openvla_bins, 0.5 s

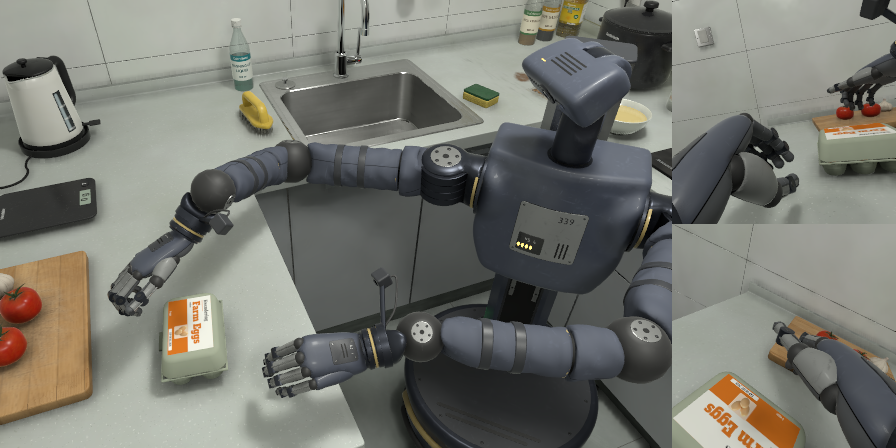R -294 148 881, -3 95 30, -87 12 -48, 0, tips 65 96 79, 23 80 105, 5 84 111, -13 79 106, -31 69 91. L -89 216 823, -74 40 54, 63 15 76, 14, tips 15 -32 124, 21 -62 125, 4 -62 125, -12 -62 122, -28 -64 109. Camera 1544, 0 -77 -63

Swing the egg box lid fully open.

143 169 141 148 136 135 0 128 128 128 128 128 128 128 128 128 128 128 128 128 128 128 128 128 128 128 128 128 37 128 128 128 128 128 128 128 128 128 128 128 128 128 128 128
